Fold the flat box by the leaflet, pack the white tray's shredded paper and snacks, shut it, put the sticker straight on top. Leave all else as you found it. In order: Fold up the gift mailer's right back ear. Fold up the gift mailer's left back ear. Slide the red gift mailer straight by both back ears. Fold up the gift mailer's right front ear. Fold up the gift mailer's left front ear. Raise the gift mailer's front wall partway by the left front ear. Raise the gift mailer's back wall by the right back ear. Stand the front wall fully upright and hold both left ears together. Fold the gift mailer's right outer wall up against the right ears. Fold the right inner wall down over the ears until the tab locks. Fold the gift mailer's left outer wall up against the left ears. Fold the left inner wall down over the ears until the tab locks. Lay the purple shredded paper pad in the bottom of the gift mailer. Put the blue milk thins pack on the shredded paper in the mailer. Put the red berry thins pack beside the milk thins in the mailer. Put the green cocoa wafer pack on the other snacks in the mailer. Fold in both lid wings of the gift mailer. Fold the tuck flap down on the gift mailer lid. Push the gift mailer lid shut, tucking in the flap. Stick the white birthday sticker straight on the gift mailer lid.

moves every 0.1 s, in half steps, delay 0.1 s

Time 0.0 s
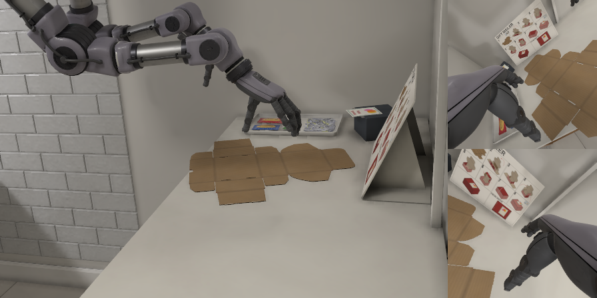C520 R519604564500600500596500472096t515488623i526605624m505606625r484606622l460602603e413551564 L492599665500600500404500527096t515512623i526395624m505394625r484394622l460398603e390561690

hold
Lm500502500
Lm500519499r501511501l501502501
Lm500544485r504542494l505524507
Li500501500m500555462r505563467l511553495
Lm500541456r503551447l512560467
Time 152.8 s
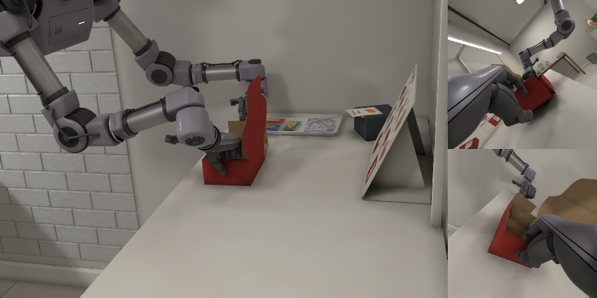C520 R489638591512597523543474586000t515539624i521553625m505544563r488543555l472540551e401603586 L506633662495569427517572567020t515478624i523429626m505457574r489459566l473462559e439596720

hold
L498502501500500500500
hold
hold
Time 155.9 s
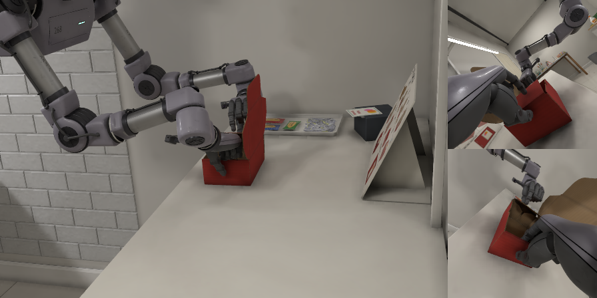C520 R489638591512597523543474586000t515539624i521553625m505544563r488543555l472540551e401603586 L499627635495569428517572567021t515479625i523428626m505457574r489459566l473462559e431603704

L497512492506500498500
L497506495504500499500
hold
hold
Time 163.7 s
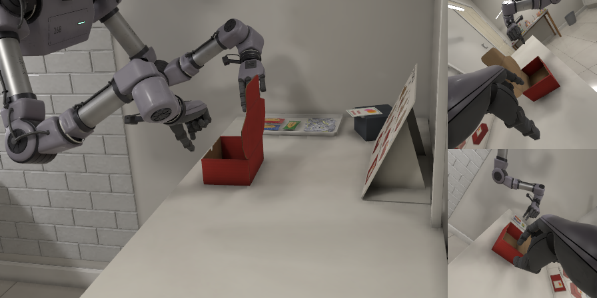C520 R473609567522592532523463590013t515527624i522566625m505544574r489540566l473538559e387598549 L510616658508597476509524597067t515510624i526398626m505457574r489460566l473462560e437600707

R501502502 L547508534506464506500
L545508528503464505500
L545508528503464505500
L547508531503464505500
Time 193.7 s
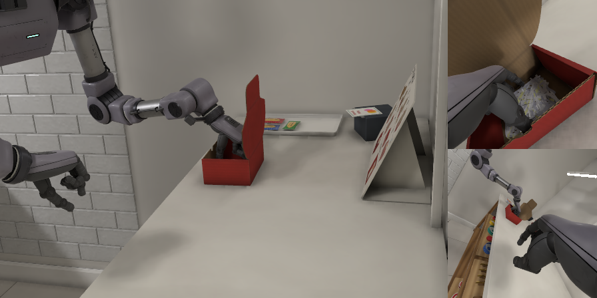C520 R422609496532592523551463577013t515527624i522566625m505544574r489540566l473538559e334597507 L496645614500600500407500536064t515508624i525401626m505456563r488458556l472461552e403608662

L500478500
L500474500
L500472500
L500478500m500500501r500500501
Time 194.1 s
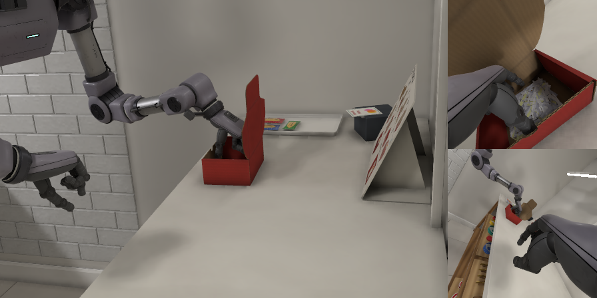C520 R422609496532592523551463577013t515527624i522566625m505544574r489540566l473538559e334597507 L496641614500600500407500536064t515508624i525401626m505456563r488458556l472461552e404608662

hold
hold
hold
L498458504500496500500t500497500i500501499m500501511r500502510l501502508
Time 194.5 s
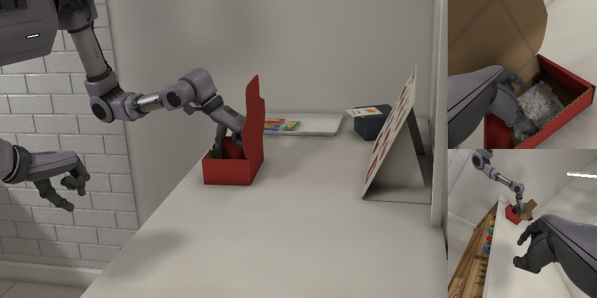C520 R422609496532592523551463577013t515527624i522566625m505544574r489540566l473538559e334597507 L496638614500600500407500536064t515508624i525401626m505456563r488458556l472461552e405608663

L495420511500490500500t500494500i499505499
L496418522500480500500t500491500i499508500
L494442530500472500500t500490497i499509497r500500502
L497470538500468500500t500489492i499510492
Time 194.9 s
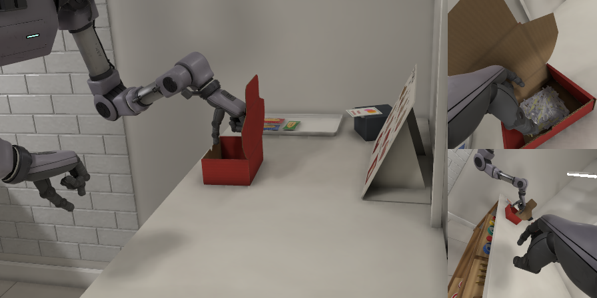C520 R422609496532592523551463577013t515527624i522566625m505544574r489540566l473538559e334597507 L496624617501600500403501526052t515500625i525408626m505457574r489460566l473463559e409607666

L502492542501466502500t500490489i499508491
L505502544501464502500t501484497i499513498m500500498r500500499l500500499
L504504543500464500500t500501500i500499499m500500499r500501500l500499500
L504504543500464500500t500501497i500500496m500500501r500500501l500500501
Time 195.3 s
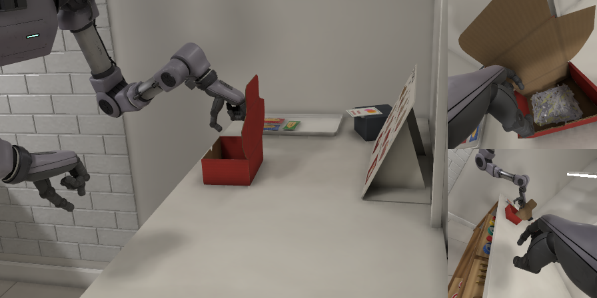C520 R422609496532592523551463577013t515527624i522566625m505544574r489540566l473538559e334597507 L496622625500600500400500504033t515487616i524420618m505456574r489460566l473463559e409605669

L504504543500466500500t501496498i500505497m500500499r500500499l500500499
L505504544502464499500t500504500i500498499m500500501r500499500l500501500
L504504545503464501500t500502497i500498498
L503504544501464502500t500495499i500506498m500500499r500500499l500500499
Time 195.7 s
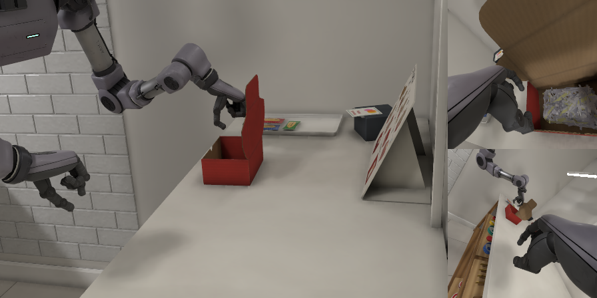C520 R422609496532592523551463577013t515527624i522566625m505544574r489540566l473538559e334597507 L497623634500600500403500477029t516484616i523423616m505456573r489460565l473463559e410604674

L505502544500464500500t500502500i500499499m500500501r500501500l500499500
L507502546500464500500t500499500i500501500m500500501
L507504546500464500500t500504497i501495499m500500501r500500501l500500501
L509508549500464500500
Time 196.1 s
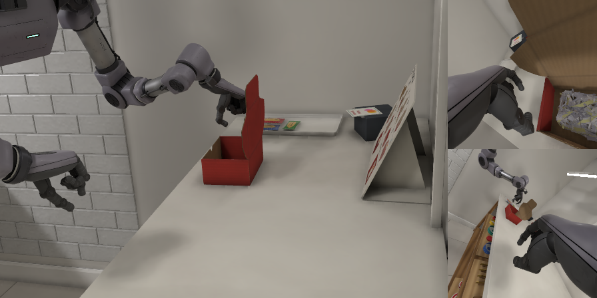C520 R422609496532592523551463577013t515527624i522566625m505544574r489540566l473538559e334597507 L498624644500600500412500453032t516486615i524422615m505457574r489460566l473462559e413601678

L513512556503466501500
L520518566503468501500t500501500
L526524572500468500500
L533528579500470500500
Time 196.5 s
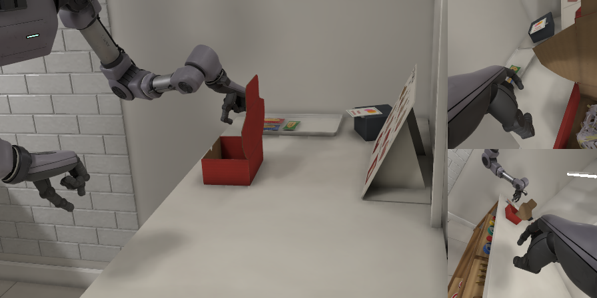C520 R422609495532592523551463577013t515527624i522566625m505544574r489540566l473538559e334597507 L501627658500600500429500430034t516488612i524420614m505457575r489460566l473462560e419594689

L538530585500470500500
L540526589500470500500
L539520592500468500500
L539510592502468499500
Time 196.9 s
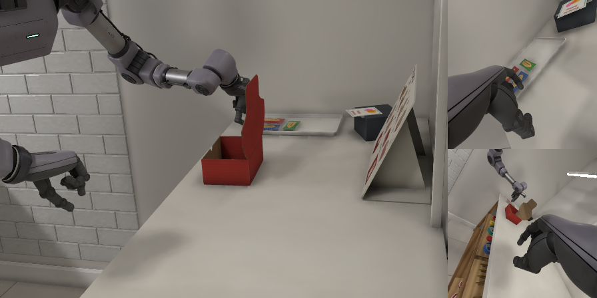C520 R422609495532592523551463577013t515527624i522566625m505544574r489540566l473538559e334597507 L509632674500600500445500417035t516488613i524420614m505457575r489460566l473462560e424587696

L542506592502468499500
L542502592500468500500
L539500587500470500500
L522498555502480499500
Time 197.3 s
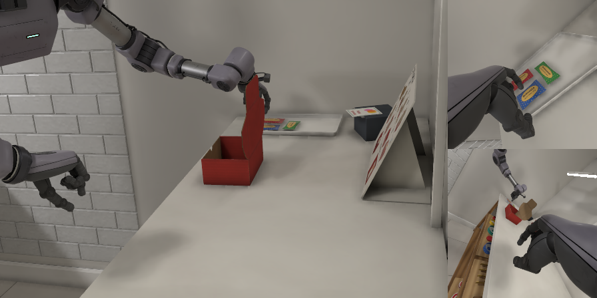C520 R422609495532592523551463577013t515527624i522566625m505544574r489540566l473538559e334597507 L519634696499600499469499405035t516488613i524420614m505457575r489460566l473462560e433578699

L508500519
hold
hold
hold
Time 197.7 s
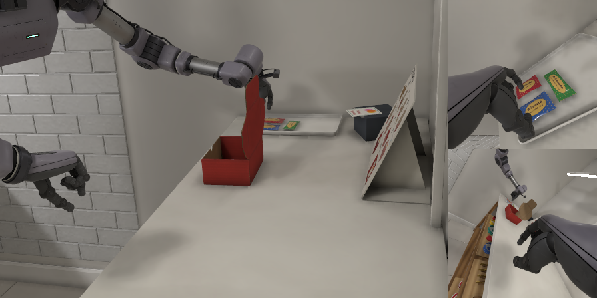C520 R422609495532592523551463577013t515527624i522566625m505544574r489540566l473538559e334598507 L520634701500600500475500403035t516488613i524419614m505457575r489460566l473462560e434578698

hold
L500540500
L500572500
L498564497
